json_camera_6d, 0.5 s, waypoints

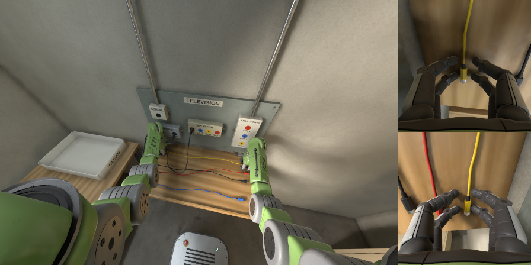R 301 219 890, -1 61 79, 18 -78 60, 22, tips 18 -18 146, 18 20 146, -18 21 147, -18 -16 145. L -246 135 964, 4 61 79, -18 78 -59, 25, tips 19 20 146, 18 -20 146, -18 -20 147, -18 21 146. Base. Head 9 48. Camera 824, 0 -67 -74
{"right": {"position": [0.301, 0.219, 0.890], "rotation": [-0.984, -0.147, 0.100, 0.178, -0.776, 0.605], "gripper": 0.022, "thumb": [0.018, -0.018, 0.146], "index": [0.018, 0.020, 0.146], "middle": [-0.018, 0.021, 0.147], "ring": [-0.018, -0.016, 0.145]}, "left": {"position": [-0.246, 0.135, 0.964], "rotation": [0.984, 0.117, -0.138, -0.177, 0.785, -0.594], "gripper": 0.025, "thumb": [0.019, 0.020, 0.146], "index": [0.018, -0.020, 0.146], "middle": [-0.018, -0.020, 0.147], "ring": [-0.018, 0.021, 0.146]}, "base": [0.000, 0.000, 0.000], "head": [0.159, 0.839]}

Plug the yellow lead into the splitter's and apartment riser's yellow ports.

{"right": {"position": [0.301, 0.224, 0.893], "rotation": [-0.984, -0.148, 0.100, 0.179, -0.772, 0.610], "gripper": 0.008, "thumb": [0.018, -0.011, 0.146], "index": [0.018, 0.011, 0.146], "middle": [-0.018, 0.012, 0.147], "ring": [-0.018, -0.011, 0.147]}, "left": {"position": [-0.244, 0.140, 0.968], "rotation": [0.983, 0.115, -0.144, -0.179, 0.787, -0.591], "gripper": 0.008, "thumb": [0.019, 0.011, 0.146], "index": [0.018, -0.012, 0.147], "middle": [-0.018, -0.010, 0.147], "ring": [-0.018, 0.016, 0.147]}, "base": [0.000, 0.000, 0.000], "head": [0.161, 0.837]}
